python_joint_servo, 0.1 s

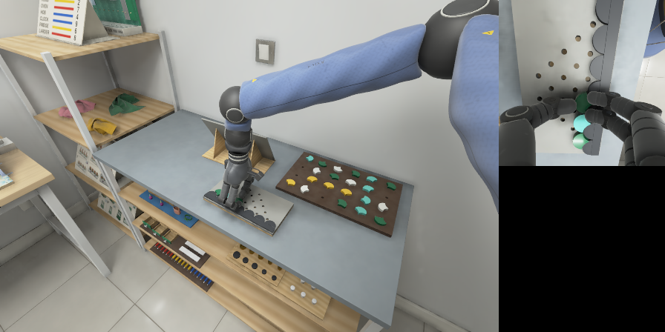R joints 106 8 -115 100 -64 14 27, 697 121 27, -3 3 -100, -90 43 4, 14, tips 0 -20 159, 15 17 160, -15 16 160. Torso joints 602. Camera 143 9 629, 78 10 -62, 13 -99 0
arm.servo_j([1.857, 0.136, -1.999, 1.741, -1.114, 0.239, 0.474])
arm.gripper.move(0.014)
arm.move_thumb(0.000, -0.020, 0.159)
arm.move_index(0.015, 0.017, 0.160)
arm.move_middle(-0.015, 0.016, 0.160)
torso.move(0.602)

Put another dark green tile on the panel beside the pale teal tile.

arm.servo_j([1.862, 0.137, -1.996, 1.741, -1.116, 0.245, 0.468])
arm.gripper.move(0.016)
arm.move_thumb(0.000, -0.021, 0.159)
arm.move_index(0.015, 0.019, 0.160)
arm.move_middle(-0.015, 0.018, 0.160)
